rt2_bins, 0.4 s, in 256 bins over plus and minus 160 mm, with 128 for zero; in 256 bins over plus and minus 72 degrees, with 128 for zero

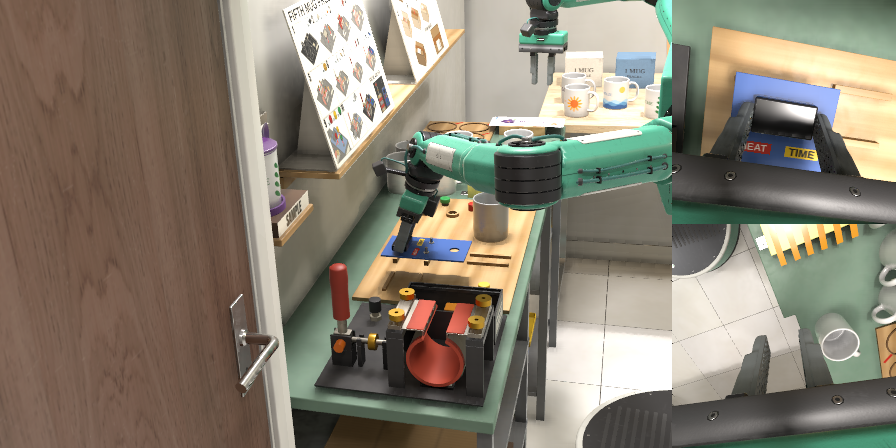R 454 -329 285, 0 -1 -100, 100 -8 0, 28. L 620 298 100, 31 2 -95, 8 -100 1, 55. Base. Camera 69 1851 849, 38 -84 -39, -92 -38 -7

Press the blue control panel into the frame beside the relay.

0 128 128 128 128 128 128 191 84 203 135 128 128 128 150 128 128 128
